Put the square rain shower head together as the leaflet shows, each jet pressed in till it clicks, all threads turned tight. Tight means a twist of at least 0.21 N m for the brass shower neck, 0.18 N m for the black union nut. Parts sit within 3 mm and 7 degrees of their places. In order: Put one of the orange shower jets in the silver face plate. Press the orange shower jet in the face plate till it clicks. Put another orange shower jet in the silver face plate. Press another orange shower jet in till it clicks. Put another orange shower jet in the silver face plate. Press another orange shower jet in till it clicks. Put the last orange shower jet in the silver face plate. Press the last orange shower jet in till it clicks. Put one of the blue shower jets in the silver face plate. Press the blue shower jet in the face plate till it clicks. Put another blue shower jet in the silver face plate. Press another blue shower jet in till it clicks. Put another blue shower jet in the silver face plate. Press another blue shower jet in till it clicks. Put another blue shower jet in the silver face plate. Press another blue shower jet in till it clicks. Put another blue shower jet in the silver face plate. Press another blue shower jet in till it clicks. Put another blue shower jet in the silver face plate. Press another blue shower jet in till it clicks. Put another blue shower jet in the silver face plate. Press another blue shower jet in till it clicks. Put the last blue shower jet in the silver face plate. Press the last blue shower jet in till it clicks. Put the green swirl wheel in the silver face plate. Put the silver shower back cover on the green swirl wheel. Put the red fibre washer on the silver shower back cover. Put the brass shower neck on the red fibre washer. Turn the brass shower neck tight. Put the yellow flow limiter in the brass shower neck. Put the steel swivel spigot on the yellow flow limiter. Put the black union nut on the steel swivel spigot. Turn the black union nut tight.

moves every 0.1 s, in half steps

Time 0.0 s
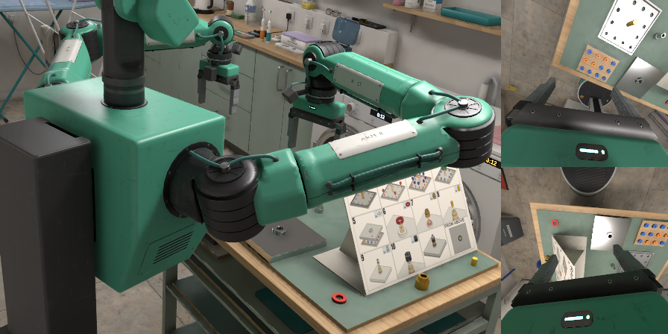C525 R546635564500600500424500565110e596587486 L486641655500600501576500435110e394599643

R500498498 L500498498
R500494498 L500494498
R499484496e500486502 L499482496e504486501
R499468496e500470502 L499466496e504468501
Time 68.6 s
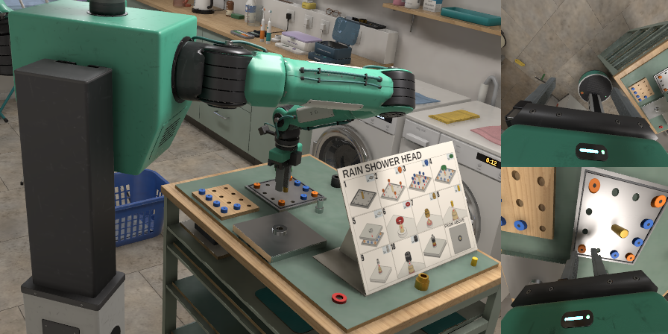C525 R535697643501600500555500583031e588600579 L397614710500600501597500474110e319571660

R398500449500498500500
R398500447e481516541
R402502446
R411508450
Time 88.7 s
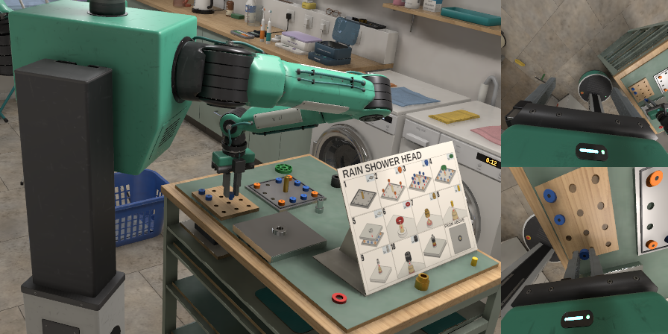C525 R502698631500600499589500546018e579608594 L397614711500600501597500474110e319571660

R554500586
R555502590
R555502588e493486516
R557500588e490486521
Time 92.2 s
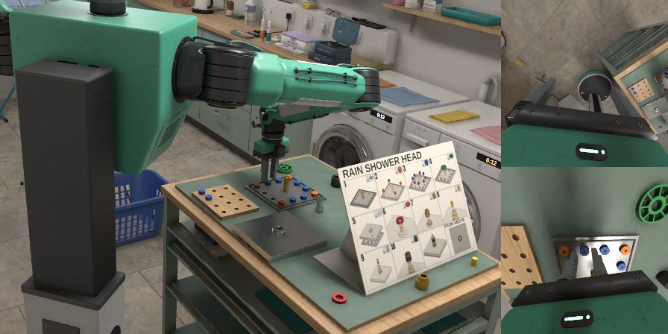C525 R528704673500600499572500569027e574606604 L397614711500600501597500474110e319571660

R500502498500500500482
hold
hold
hold
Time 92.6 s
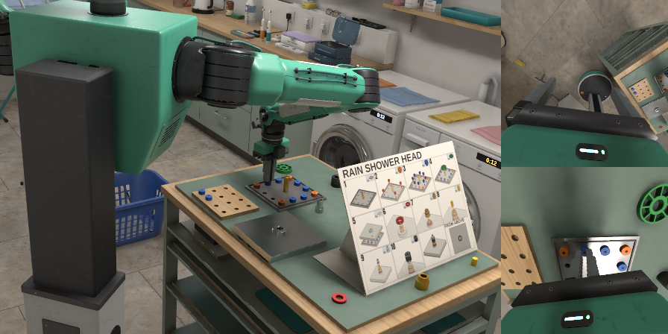C525 R528704673500600499572500569009e574606604 L398614711500600501597500474110e319571660

R500504498
R500514498
R500520498
R500524498
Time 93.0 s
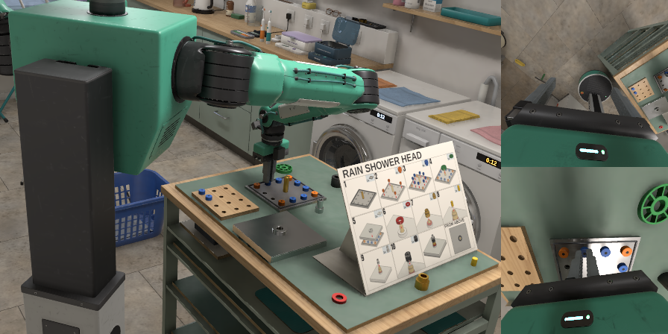C525 R528705673500600500572500569009e573607604 L397614710500600501597500474110e319571660

R500528498
R502528498500500500500
hold
hold
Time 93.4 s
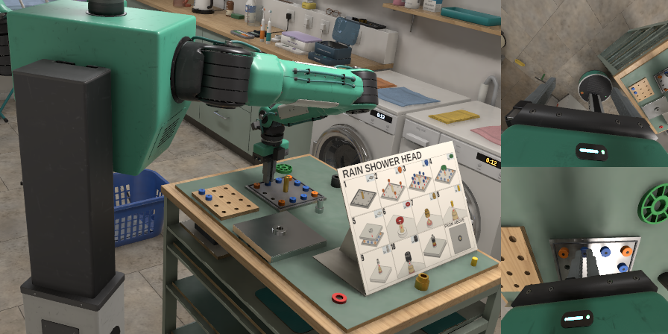C525 R528706673501600500572500569009e573607604 L397614710500600501597500474110e320571660

hold
R500502498
R497478495
R477456481
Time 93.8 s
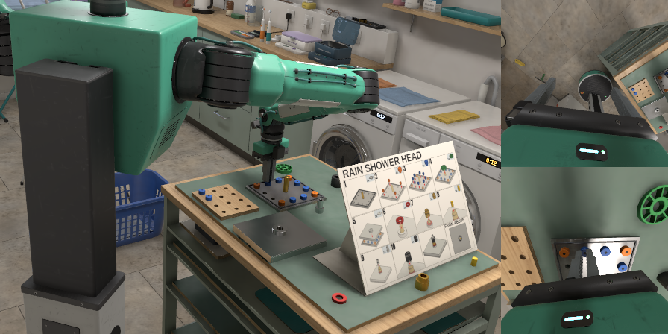C525 R528703673501600499572500569009e573606604 L398614712500600500597500474110e320572660

R456444461502502500500
R431460442
R417482433500502500522e494494510
R410498430
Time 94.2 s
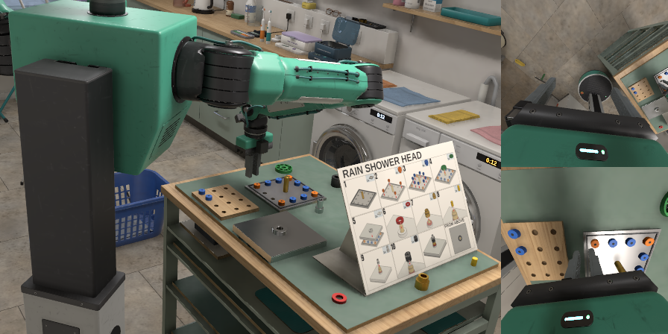C525 R513697661501600500573499568027e575603603 L397613710500600501597500474110e319571660

R413502432
R412502430
R412500428500502500500
R415500431
